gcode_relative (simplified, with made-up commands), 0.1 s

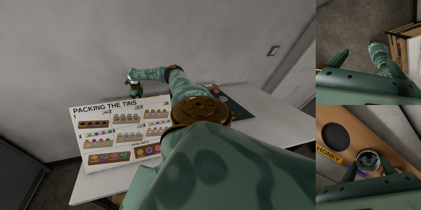R 441 -617 60, 1 0 -100, -1 -100 0, 65. L 360 309 329, 0 0 -100, 0 -100 0, 110. Base. Head -70 39. Camera 85 -80 536, 27 -73 -63, -94 -34 0

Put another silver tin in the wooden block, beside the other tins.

T1 G91 G1 X0.2 Y-0.1 Z-0.4 A0.0 B0.0 C0.0 S75.7
